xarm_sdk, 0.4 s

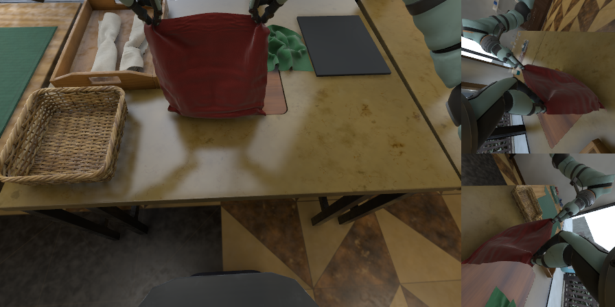R 611 -90 246, 34 0 -94, 0 100 0, 0, tips 13 42 104, 13 52 105, 5 37 54. L 611 116 245, 34 1 -94, 0 100 1, 0, tips 12 -38 105, 14 -49 106, 5 -38 53. Base. Head -3 46. Camera 208 -4 482, 48 -4 -88, -5 -100 1
right.set_servo_cartesian([611.4, -89.7, 245.6, -179.9, 19.7, -179.7])
right.set_gripper_position(0)
right.move_thumb(13.1, 41.6, 103.9)
right.move_index(12.8, 52.1, 105.0)
right.move_middle(5.3, 37.4, 53.6)
left.set_servo_cartesian([611.5, 115.9, 245.4, 179.6, 19.6, 180.0])
left.set_gripper_position(0)
left.move_thumb(12.4, -38.4, 104.7)
left.move_index(13.6, -49.3, 105.6)
left.move_middle(5.2, -38.2, 52.8)
base.move(0.0, 0.0, 0.0)
head.move(-3.0, 45.9)

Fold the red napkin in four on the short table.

right.set_servo_cartesian([627.5, -89.4, 279.5, -179.7, 21.4, -180.1])
right.set_gripper_position(3)
right.move_thumb(13.8, 52.9, 99.2)
right.move_index(14.7, 38.8, 100.5)
right.move_middle(5.3, 37.2, 53.1)
left.set_servo_cartesian([628.0, 116.4, 279.1, 179.8, 21.3, 180.0])
left.move_thumb(14.4, -53.3, 98.8)
left.move_index(16.3, -34.6, 100.3)
left.move_middle(5.2, -38.2, 52.7)
base.move(-0.1, 0.0, 0.0)
